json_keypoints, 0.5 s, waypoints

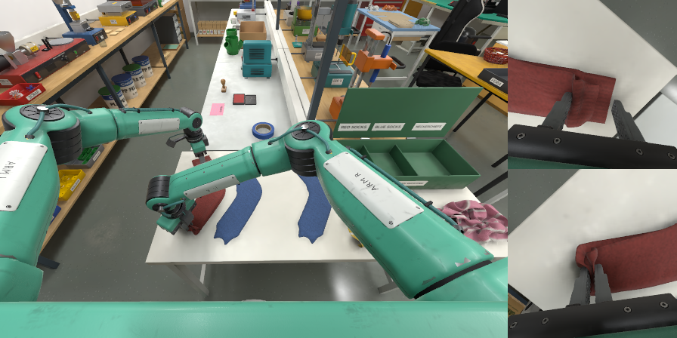R 421 225 15, 6 -2 -100, 89 -45 6, 8. L 723 229 20, 0 -1 -100, 90 44 0, 60. Base. Head 0 49. Camera 134 2 632, 66 0 -75, 0 -100 0
{"right": {"points": [414.4, 227.7, 135.0, 408.8, 231.2, 14.4, 433.6, 218.7, 16.1]}, "left": {"points": [723.0, 230.2, 140.3, 759.3, 246.6, 20.2, 687.4, 211.8, 20.3]}, "base": [0.0, 0.0, 0.000], "head": [-0.001, 0.849]}

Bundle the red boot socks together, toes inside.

{"right": {"points": [417.5, 225.6, 134.2, 414.3, 227.7, 13.8, 432.2, 218.7, 14.9]}, "left": {"points": [723.2, 230.1, 141.9, 759.6, 246.6, 21.9, 687.7, 211.8, 21.9]}, "base": [0.0, 0.1, 0.000]}
